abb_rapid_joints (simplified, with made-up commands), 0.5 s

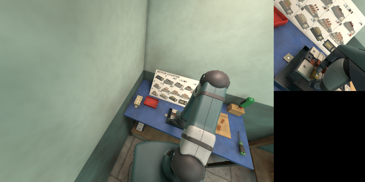R joints 22 57 135 -52 -2, 426 -131 89, 4 -3 -100, 94 -35 4, 11, tips 15 29 125, 15 64 125, 7 45 62. Torso joints 811. Base. Camera 15 180 956, 62 6 -78, 9 -100 0
MoveAbsJ [21.8,57.2,135.1,-51.9,-1.7], v10, fine, tool0;
g_MoveTo 10.8;
Set_thumb [14.9,28.6,124.6];
Set_index [15.1,63.8,125.1];
Set_middle [6.9,45.1,62.4];
Set_torso [810.6];
Set_base [0.0,0.0,0.0];

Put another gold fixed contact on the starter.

MoveAbsJ [25.6,49.4,136.8,-45.8,1.9], v100, fine, tool0;
g_MoveTo 15.6;
Set_thumb [14.9,25.6,124.6];
Set_index [15.3,68.2,126.0];
Set_middle [5.9,44.2,70.3];
